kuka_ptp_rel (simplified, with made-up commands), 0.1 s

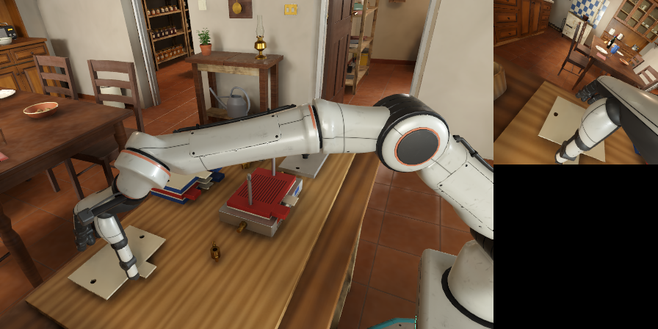R joints -27 42 58 -34 52 31, 810 354 63, 5 13 -99, 100 -8 4, 136, tips 21 -14 176, 29 146 178, 5 147 178, -18 148 173, -39 145 146. Torso joints 379. Base. Camera 302 627 566, 41 -75 -52, -89 -46 -5

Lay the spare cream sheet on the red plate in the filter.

PTP_REL {A1 0.03, A2 0.11, A3 0.57, A4 0.00, A5 -0.77, A6 0.53}
SET_thumb({thumb_x -0.1, thumb_y 3.0, thumb_z 0.5})
SET_index({index_x 0.0, index_y -1.3, index_z 0.3})
SET_middle({middle_x 0.0, middle_y -1.6, middle_z 0.0})
SET_ring({ring_x 0.0, ring_y -1.6, ring_z 0.0})
